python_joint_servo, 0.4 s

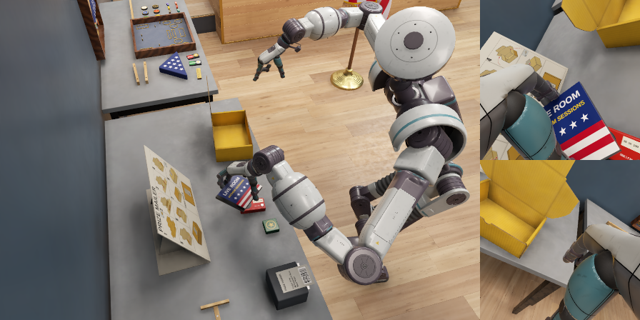R joints 65 91 -28 124 78 -61 28, 611 -435 205, 0 0 -100, 99 17 0, 83, tips 21 -14 152, 22 124 154, 8 54 93. L joints 78 50 -36 116 54 -83 14, 734 234 145, 7 12 -99, -87 49 -1, 119, tips 22 17 151, 30 -126 155, 6 -124 155. Torso joints 379. Base. Camera 674 1175 1303, 4 -69 -72, -100 -3 -2
right.servo_j([1.130, 1.586, -0.481, 2.163, 1.359, -1.063, 0.481])
right.gripper.move(0.083)
right.move_thumb(0.021, -0.014, 0.152)
right.move_index(0.022, 0.124, 0.154)
right.move_middle(0.008, 0.054, 0.093)
left.servo_j([1.366, 0.871, -0.633, 2.025, 0.947, -1.443, 0.244])
left.gripper.move(0.119)
left.move_thumb(0.022, 0.017, 0.151)
left.move_index(0.030, -0.126, 0.155)
left.move_middle(0.006, -0.124, 0.155)
torso.move(0.379)
base.move(0.000, 0.000, 0.000)

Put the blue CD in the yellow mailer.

right.servo_j([1.129, 1.589, -0.482, 2.163, 1.361, -1.057, 0.481])
right.move_index(0.022, 0.129, 0.152)
right.move_middle(0.008, 0.055, 0.094)
left.servo_j([1.437, 0.699, -0.722, 2.035, 0.972, -1.483, 0.166])
left.gripper.move(0.106)
left.move_thumb(0.020, -0.003, 0.154)
left.move_index(0.029, -0.109, 0.158)
left.move_middle(0.007, -0.114, 0.156)
